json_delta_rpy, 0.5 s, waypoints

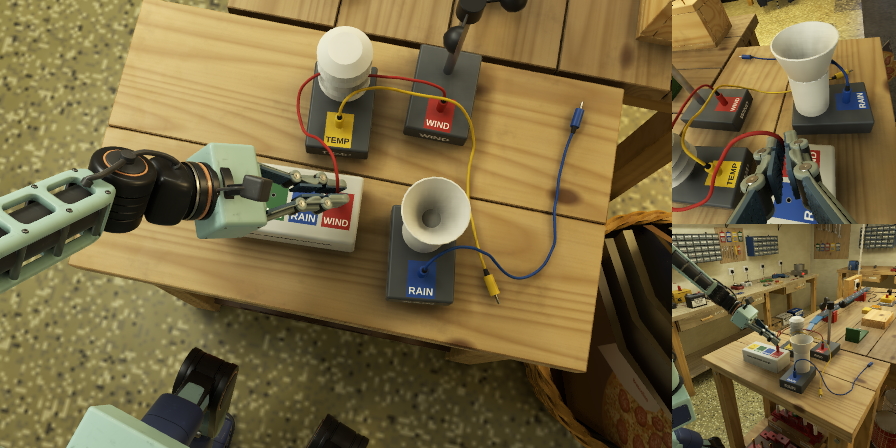R 458 29 123, 48 -61 -63, -79 -61 -1, 5. Base. Camera 255 -83 1025, 19 10 -98, 46 -89 0

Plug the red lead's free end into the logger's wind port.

{"arm": {"position": {"x": -1.8, "y": -0.9, "z": -14.0}, "rotation": {"roll": 0.0, "pitch": 0.1, "yaw": 0.1}, "grip": 0.00}, "base": {"forward": 0.1, "left": -0.3, "turn_left": 0.0}}
